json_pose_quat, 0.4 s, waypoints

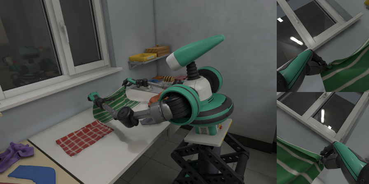R 862 -244 935, 76 23 -60, 58 18 80, 0, tips 14 51 120, 23 58 126, 4 51 124, -13 49 121, -28 51 109. L 863 124 933, 76 -24 -61, -57 20 -79, 0, tips 15 -45 125, 24 -53 126, 2 -47 126, -13 -47 122, -28 -49 110. Base. Camera -257 883 1442, 60 -72 -35, -78 -61 -9
{"right": {"position": [0.862, -0.244, 0.935], "rotation": [0.266, 0.533, 0.720, 0.358], "gripper": 0.000, "thumb": [0.014, 0.051, 0.120], "index": [0.023, 0.058, 0.126], "middle": [0.004, 0.051, 0.124], "ring": [-0.013, 0.049, 0.121], "little": [-0.028, 0.051, 0.109]}, "left": {"position": [0.863, 0.124, 0.933], "rotation": [0.266, -0.523, 0.728, -0.355], "gripper": 0.000, "thumb": [0.015, -0.045, 0.125], "index": [0.024, -0.053, 0.126], "middle": [0.002, -0.047, 0.126], "ring": [-0.013, -0.047, 0.122], "little": [-0.028, -0.049, 0.110]}, "base": [0.000, 0.000, 0.000]}

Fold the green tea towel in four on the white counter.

{"right": {"position": [0.851, -0.243, 0.935], "rotation": [0.246, 0.542, 0.734, 0.327], "thumb": [0.018, 0.068, 0.111], "index": [0.020, 0.039, 0.118], "middle": [0.004, 0.046, 0.122]}, "left": {"position": [0.852, 0.122, 0.934], "rotation": [0.246, -0.528, 0.744, -0.327], "thumb": [0.019, -0.076, 0.110], "index": [0.019, -0.032, 0.117], "middle": [0.005, -0.039, 0.121]}}
